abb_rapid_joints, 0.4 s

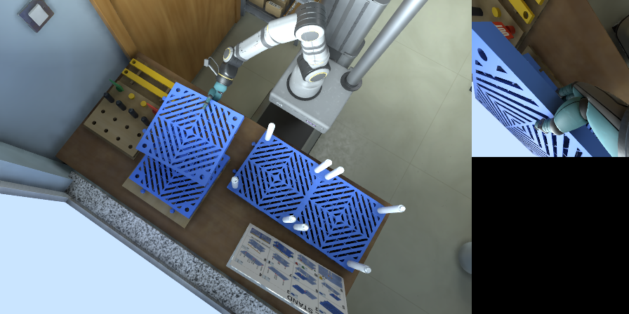R joints 41 9 -18 132 90 53 47, 412 -250 194, 99 8 11, 11 1 -99, 22, tips 15 22 106, 20 56 103, 3 56 102. Torso joints 503. Base. Camera 700 88 1264, -18 -13 -98, -56 83 -1
MoveAbsJ [41.4,9.0,-17.8,132.3,90.1,52.5,47.0], vmax, fine, tool0;
g_MoveTo 21.8;
Set_thumb [14.6,21.8,105.9];
Set_index [19.6,56.2,103.4];
Set_middle [2.9,56.1,102.3];
Set_torso [503.1];
Set_base [0.0,0.0,0.0];

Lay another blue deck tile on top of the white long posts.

MoveAbsJ [41.5,-12.5,-17.8,135.8,74.0,46.8,70.1], vmax, fine, tool0;
g_MoveTo 7.1;
Set_thumb [16.1,55.6,92.6];
Set_index [17.8,39.6,97.2];
Set_middle [4.2,40.8,94.7];
Set_base [0.0,-0.1,0.0];
